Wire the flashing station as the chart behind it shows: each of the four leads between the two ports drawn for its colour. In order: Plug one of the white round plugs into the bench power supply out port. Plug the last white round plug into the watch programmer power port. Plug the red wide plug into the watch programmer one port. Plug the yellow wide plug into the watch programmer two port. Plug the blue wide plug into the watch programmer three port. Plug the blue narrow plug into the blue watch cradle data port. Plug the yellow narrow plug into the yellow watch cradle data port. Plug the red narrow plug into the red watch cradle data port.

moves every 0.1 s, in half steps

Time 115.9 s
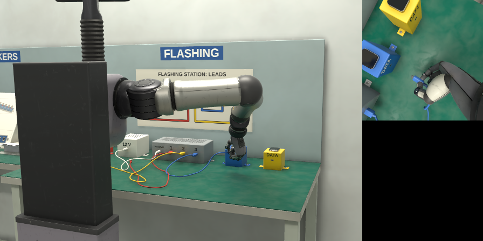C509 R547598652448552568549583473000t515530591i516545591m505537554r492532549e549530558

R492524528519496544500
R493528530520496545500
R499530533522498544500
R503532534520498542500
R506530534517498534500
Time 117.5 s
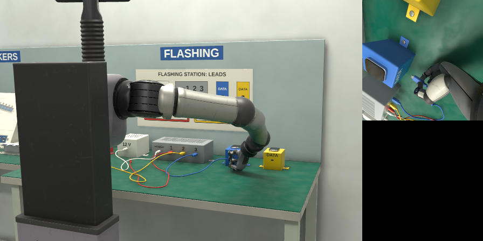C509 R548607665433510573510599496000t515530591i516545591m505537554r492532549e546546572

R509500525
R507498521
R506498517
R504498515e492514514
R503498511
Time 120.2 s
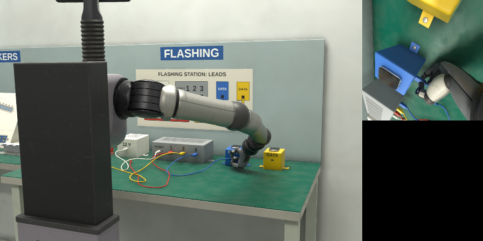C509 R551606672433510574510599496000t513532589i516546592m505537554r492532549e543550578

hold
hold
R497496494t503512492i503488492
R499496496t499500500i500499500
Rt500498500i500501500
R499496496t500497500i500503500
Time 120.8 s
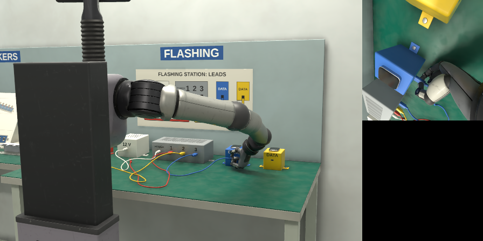C509 R551606672433510574510599496000t512530590i515547593m505537554r492532549e543550578

R505494489t500497499i500503499
R517492477t500496500i499505499m500500502r500500502
R526488461500500497500t501498500i499505499m500500505r500501504
R529484450500496492500t501499501i499505499m500500505r500502505
R526480447503490480500t502500501m500500505
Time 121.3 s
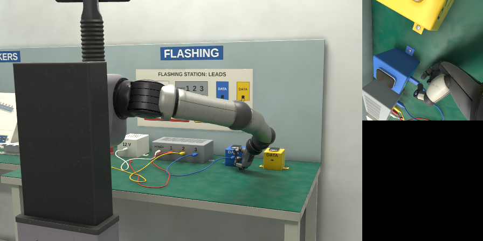C509 R554605666433511573512599496006t513526590i515553591m505537558r492532553e545549574

R519476452504484470500i500500501m500500504
R511474455505480463500
R502470458504478459500i500498500r500500501
R497468458504478459500
R490464459505478457500
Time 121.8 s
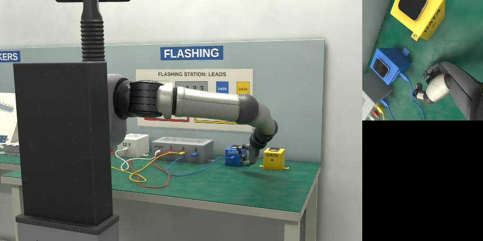C509 R557600657428526565536593502006t515526590i515553592m505536562r492533555e548542563

R481462459505478457500
R475460462505478457500
R471460464504478462500
R471464469504482467500
R478474479503488477500
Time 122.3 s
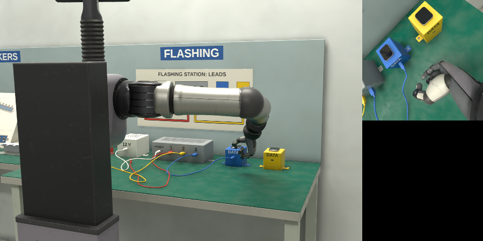C509 R553593649430545555560579512006t515526591i515553591m505536562r492533555e548537551

hold
R494494497
R497498500500498500500
hold
R497498500
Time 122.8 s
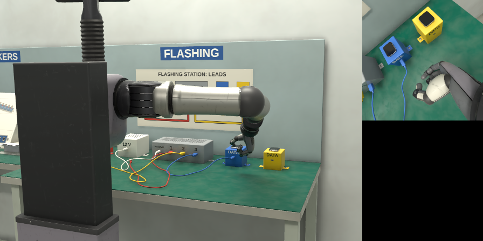C509 R551592647430548553563576514006t515526591i515553591m505536562r492533555e548536548

hold
B500503500
B500511500
B501523500
B501535500
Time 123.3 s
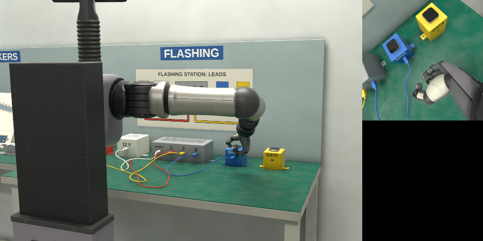C509 R546592649430548553563576514006t515526591i515553591m505536562r492533555e544536550

B501545500
B501554500
B501560500
B501564501
B502566501
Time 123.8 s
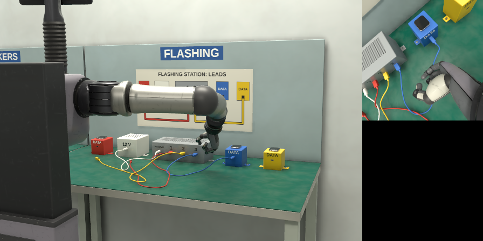C509 R517592662430548553563576514006t515526591i515553591m505536562r492533555e518536562

B502566500
B501563500
B501557500
B501550500
B501541500
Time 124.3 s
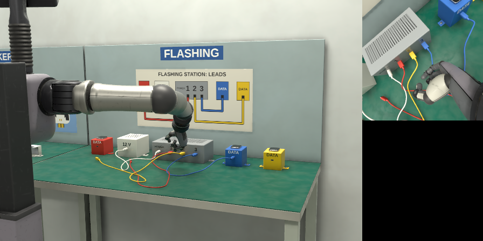C509 R489592674430548553563576514006t515526591i515553591m505536562r492533555e488536574

B501530500
B501517500
hold
hold
hold
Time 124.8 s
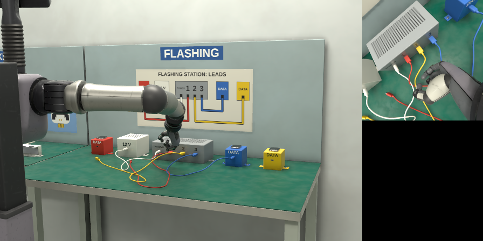C509 R484592677430548553563576514006t515526591i515553591m505536562r492533555e480536578

hold
hold
hold
hold
R485498504t500497500i500502500
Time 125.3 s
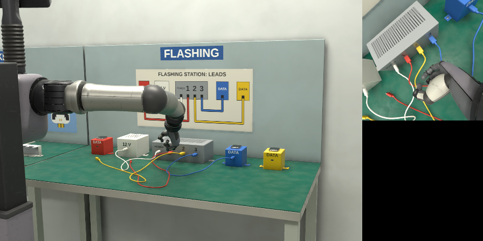C509 R484592677430548553563576514006t515526591i515553591m505536562r492533555e481536578

R469498512
R448496519501498496500i500502500
R431496525501496490500
R411496531503492483500
R394496540503488477500
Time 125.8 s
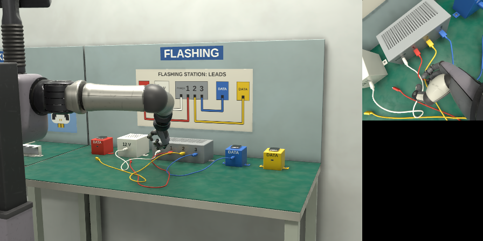C509 R471592681432552552567572517010t515523590i515555591m505537562r492533555e481536580

R380496546502484472500
R373498550502482469500
R371500550505482466500
R371504550505482463500
R372506548507480462500
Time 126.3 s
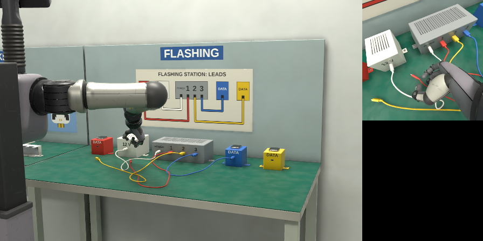C509 R446593691439566545579554527010t515523590i515555591m505537562r492533555e480535594

R376510550507478459500
R383514548505478457500
R393518547505478457500
R407524541505478457500
R418528538505478457500
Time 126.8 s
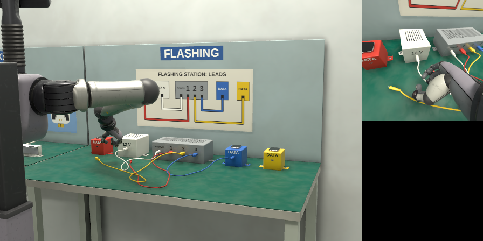C509 R424597701455580539586528542010t515523590i515555591m505537562r492533555e473534618

R431532533505478457500
R441534529507478459500
R456536525507480462500e455538552
R468532519505482466500
R483522512503488477500
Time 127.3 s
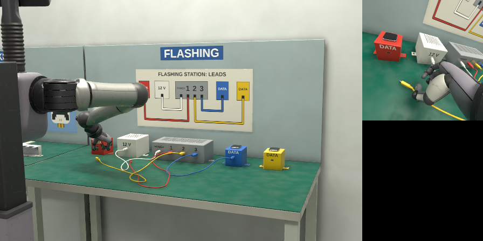C509 R415604706473589536583503555010t515523590i515555591m505537562r492533555e463538632

hold
hold
hold
hold
R490512507500498500500
R483526517
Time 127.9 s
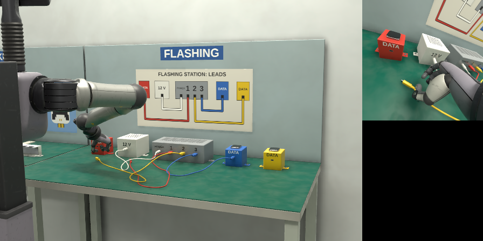C509 R414606707475590536582500557010t515523590i515555591m505537562r492533555e461539634

R481540523500496500500e479528519
R481546523e476534519
R486544517
R492536509501498499500
R494522503
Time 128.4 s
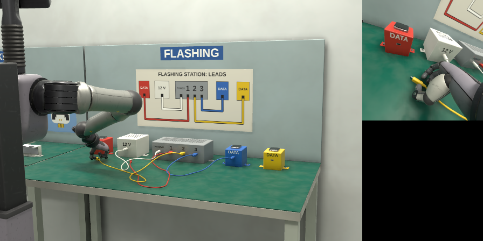C509 R412614711474590535581500558010t515523590i515555591m505537562r492533555e456545637

hold
hold
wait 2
Rt500505500i500495500
hold
hold
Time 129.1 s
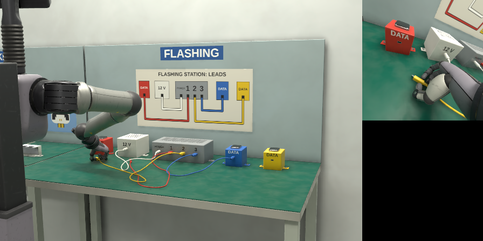C509 R411616711475590536581500559005t515526591i515552592m505537562r492533555e456546637

Ri501495500
Rt500501500i501495500
Rt500497500i501495500
Rt500496500i501495500
Rt501508495i501492495m500500499r500500499
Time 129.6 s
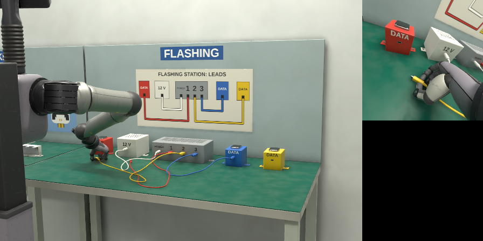C509 R411616711475590536581500559002t515526591i516546592m505537562r492533555e456546637

Rt502519490i503486489m500500497r500500498
Rt504525484i505482483r500500497
Rt503523485i505481483m500500497
Rt503524484i505479481m500500497r500500498
Rt503523485r500500498
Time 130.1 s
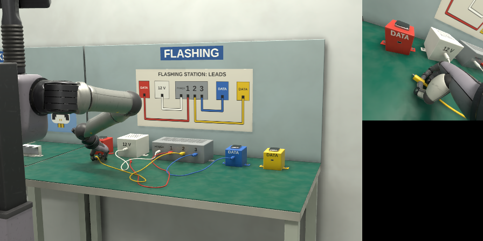C509 R411616711475590536581500559000t515530589i516545591m506537559r492533553e456546637

Rm500500497r500500498
Rr500500498
hold
Rm500500498r500498499
hold
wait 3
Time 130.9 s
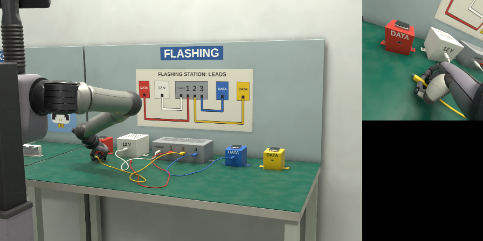C509 R411616711475590536581500559000t515530590i516545592m506537554r492532550e456546637

hold
hold
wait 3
R497486500
R499474499
R499456499499502504500
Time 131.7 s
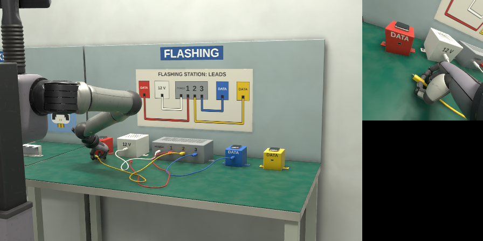C509 R411615711475590536581500559000t515530590i516545592m506537554r492532550e456545637

R500448497499504510500
R500446497496510518500
R499450496493514527500
R499454496492518534500
R499456496491520538500
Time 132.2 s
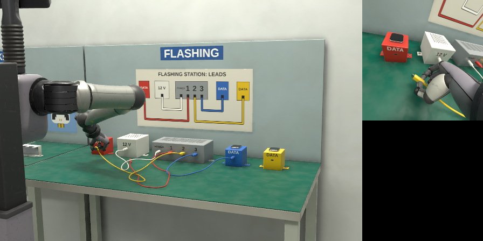C509 R411605710467587535584510554000t515530590i516545592m506537554r492532550e460540635

R500458494491520538500e524496476
R500460494491520538500
R500464492491520538500
R498464490491520538500
R497466489491520538500
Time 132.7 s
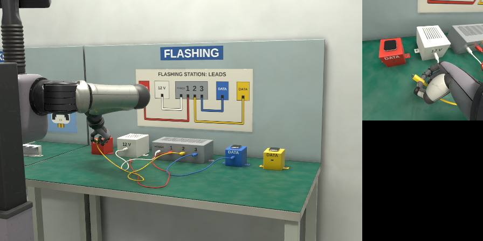C509 R411597709449578536584537540000t515530590i516545592m506537554r492532550e464539630

R496468490492518537500
R496478493493514527500
hold
hold
hold
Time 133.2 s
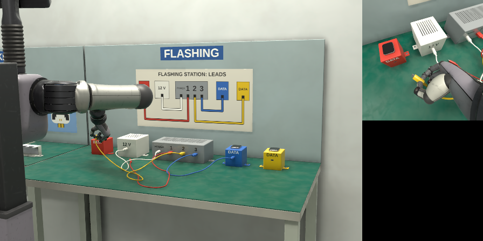C509 R410592708438568538578555529000t515530590i516545592m506537554r492532550e467539627

hold
B500498500
B500492500
B500483500
B499473500
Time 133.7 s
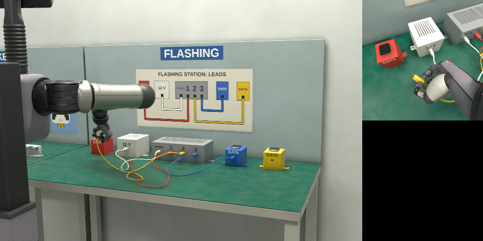C509 R414592706438569538579555529000t515530590i516545592m506537554r492532550e470539626

R506498497501500501500 B499465499
B499457499
B499450499
B499443499
B499438499
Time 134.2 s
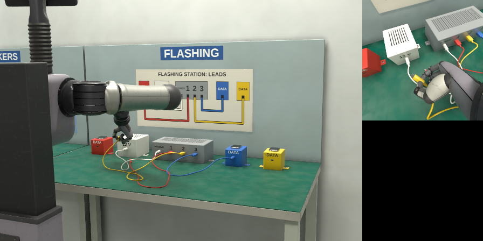C509 R439592696438568539578555529000t515530590i516545592m506537554r492532550e492539616

B499434499
B498431499
B498430499
B498429499
B499429499
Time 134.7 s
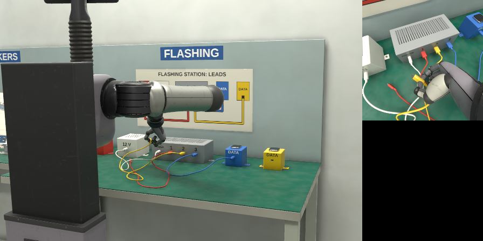C509 R473592680438568539578555529000t515530590i516545592m506537554r492532550e526539601

B499431499
B499434499
B498438499
R494498500 B498444499
B499450499
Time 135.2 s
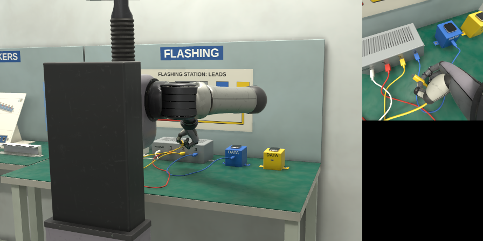C509 R504592667438568539578555529000t515530590i516545592m506537554r492532550e557539586

B499457499
B499465500
B500473500
B500482500
B500491500
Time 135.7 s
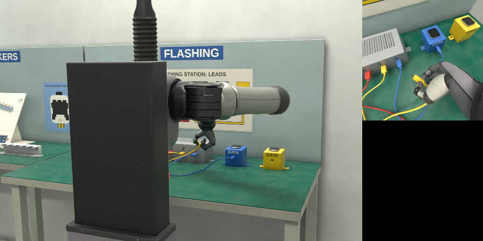C509 R519592661438568539578555528000t515530590i516545592m506537554r492532550e573539580

hold
hold
hold
hold
R514500491500502503500
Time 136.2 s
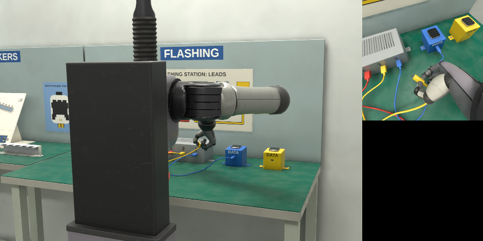C509 R518592661438568539579555528000t515530590i516545592m506537554r492532550e574539579

R528504485499504507500
R549506478497506511500
R570510471496508516500
R591512463495510523500
R610516456493512527500
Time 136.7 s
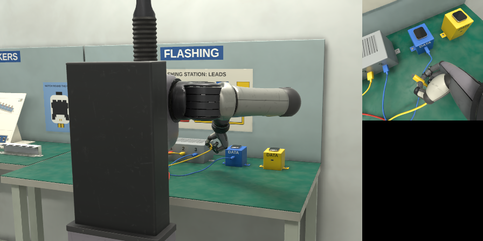C509 R531594656433562541574564523000t515530590i516545592m506537554r492532550e579539570

R621520453492516531500
R628522452492518534500e531516402
R631524454491520538500
R630524459491522541500
R624526464492522543500
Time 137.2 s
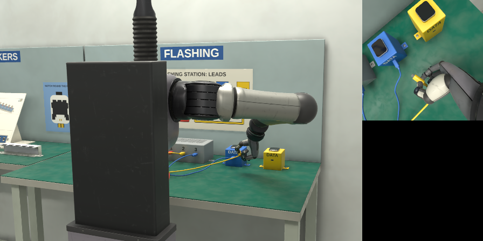C509 R558598647425546547556582509000t515530590i516545592m506537554r492532550e586542551

R613526470492522543500
R600526480491522544500
R585526488491522544500
R569524498491524544500
R557524505491524544500
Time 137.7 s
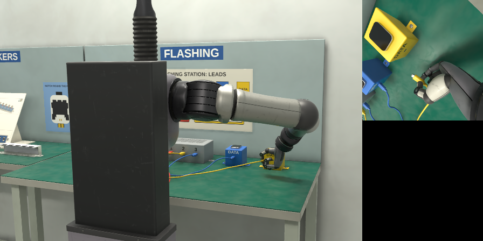C509 R577603644422525557528596496000t515530590i516545592m506537554r492532550e586546548

R543522514492520540500
R529520517493518533500
R516512515496512521500
R507506510497506511500
R503500506
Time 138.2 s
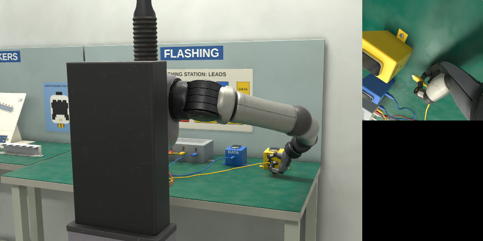C509 R582606647424513564510599491000t515530590i516545592m506537554r492532550e583551555

hold
hold
R497498500
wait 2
R500500511503500500500
R505502524504498499500
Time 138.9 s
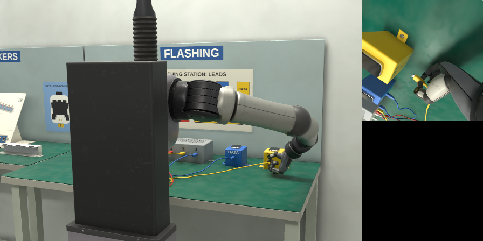C509 R582606647424513564509599491000t515530590i516545592m506537554r492532550e583551556

R509502531
R510500532
R509498525
R507498521
R504498515
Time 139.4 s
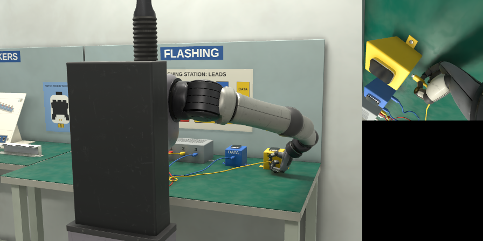C509 R584607653424512563510599492000t515530590i516545592m506537554r492532550e579553564

R503498514500500500500
R503498511
R503496511499500501500
hold
hold
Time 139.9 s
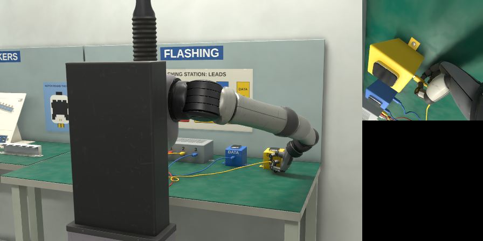C509 R585607654423512563509599492000t514531590i516545592m506537554r492532550e577554568

hold
hold
hold
R499498504501502499500
R499498501
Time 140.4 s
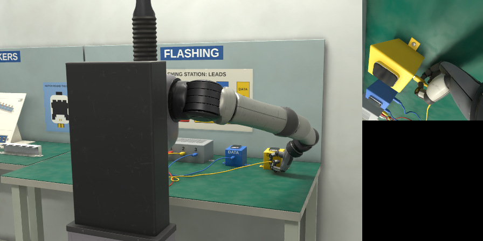C509 R585607654424512563509599492000t514531590i516545592m506537554r492532550e577554568

R496498499503500497500
R493498493
R490498482
R485498472500500500500
R483498463
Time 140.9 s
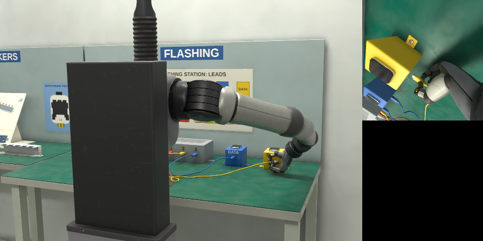C509 R584607652424512563510599493000t515531590i516545592m506537554r492532550e580553563

R481498462
R487498470
R491498480
hold
hold
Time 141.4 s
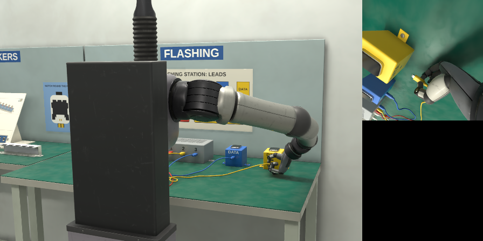C509 R582607647424512564510599493000t515531590i516545592m506537554r492532550e583552556

hold
hold
R497490494497500494500
R496482487494500486500
R497476483490500473500
R497476480485500463500
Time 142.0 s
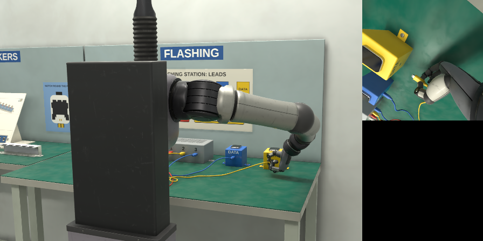C509 R582605645425522563519598489000t515531590i516545592m506537554r492532550e584549553

R500478480482500458500
R501482482481500454500
R504486482481500454500
R505488480481500454500
R507490482481500454500
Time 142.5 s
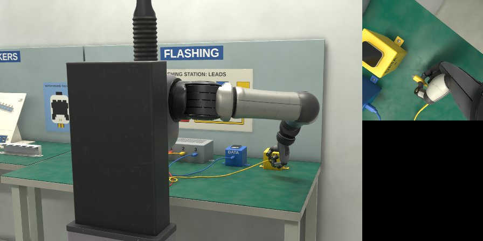C509 R583603641437552558548584477000t515531590i516545592m506537554r492532550e586541549

R508492480481500454500
R510496481481500454500
R510498481481502454500e500490506
R510502481482502455500
R510504481481502454500
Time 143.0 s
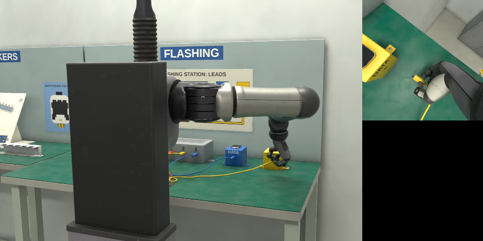C509 R586603637459576550572561466000t515531590i516545592m506537554r492532550e586537549

R510506481480500455500
R510506484480500455500
R510510484481500454500
R508512486481500454500
R508514486481500454500
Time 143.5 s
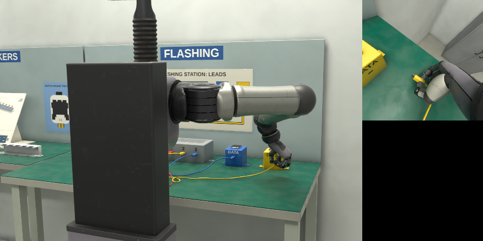C509 R589606633486592538587529460000t515531590i516545592m506537554r492532550e585536554

R507516487481500454500
R507518487481500454500e486514540
R505522489482500455500
R507528490484502462500
R506532491488500469500
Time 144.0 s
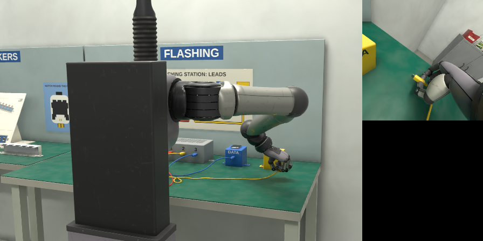C509 R592611630515595525591497458000t515531590i516545592m506537554r492532550e583538563

R506534491491500480500
R503530494
R501522496
hold
hold
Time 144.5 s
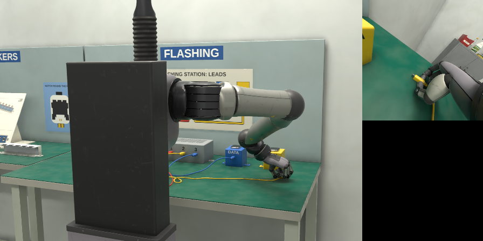C509 R593616629521595523590490458000t515531590i516545592m506537554r492532550e581541566

hold
hold
Rt502512493i503488491
Rt500499500i500499500
Rt500498500i500501500
Rt500497500i500503500
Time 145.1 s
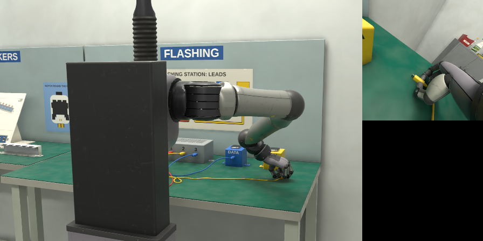C509 R593616629521595523590490458000t515529590i516547592m506537554r492532550e581541566

Rt500497500i500504500
Rt500493500i499508499m500500502r500500502
Rt500494500m500500505r500501504
hold
Rt500497501m500500505r500502503
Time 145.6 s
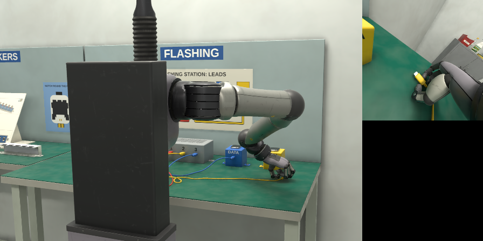C509 R593616629521595523590490458010t515523590i515555591m506537558r492532553e581541566

Rt499498501m500500504r500501502
Rr500501502
hold
Rt499499501
Rm500500501
R499494499
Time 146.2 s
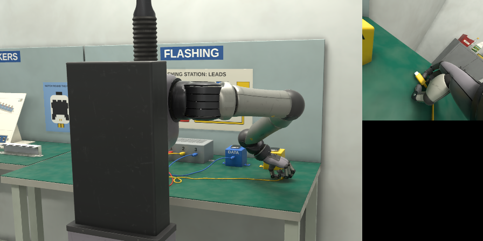C509 R593616629521595523590490458011t514522590i515555591m506536562r492534555e581541566

R497482497t499499501
R494466492
R490452485t500502500
R488448478
R487454473
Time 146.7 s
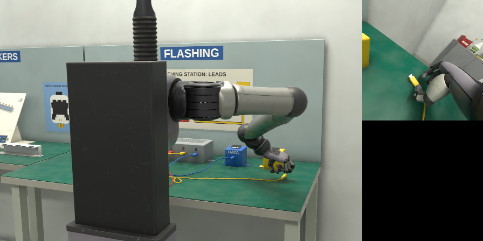C509 R592610627521595523590490458010t514523591i515555591m506536562r492534555e583538563

R490468476
R493482485t501501500
hold
hold
hold
